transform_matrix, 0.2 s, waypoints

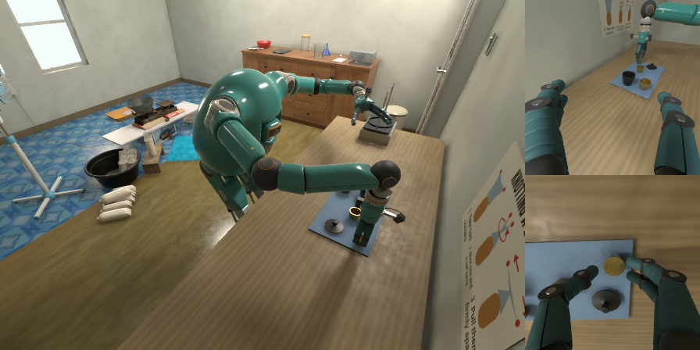R 638 -267 51, 0 0 -100, 0 -100 0, 39, tips 0 -29 145, 12 27 146, -12 28 147. L 510 234 197, 54 -79 -29, -83 -55 -7, 126, tips 0 75 145, 12 -74 147, -12 -74 147. Camera 644 -859 670, -42 67 -61, 85 53 0
right matrix: 1.000 -0.003 0.003 0.638 -0.003 -1.000 0.004 -0.267 0.003 -0.004 -1.000 0.051; gripper: 0.039; thumb: 0.000 -0.029 0.145; index: 0.012 0.027 0.146; middle: -0.012 0.028 0.147
left matrix: 0.101 -0.833 0.544 0.510 -0.282 -0.549 -0.787 0.234 0.954 -0.074 -0.290 0.197; gripper: 0.126; thumb: 0.000 0.075 0.145; index: 0.012 -0.074 0.147; middle: -0.012 -0.074 0.147

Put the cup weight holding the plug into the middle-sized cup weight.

right matrix: 1.000 -0.003 0.003 0.638 -0.003 -1.000 0.003 -0.267 0.003 -0.003 -1.000 0.044; index: 0.012 0.028 0.146
left matrix: 0.101 -0.833 0.544 0.510 -0.282 -0.549 -0.787 0.234 0.954 -0.074 -0.291 0.197
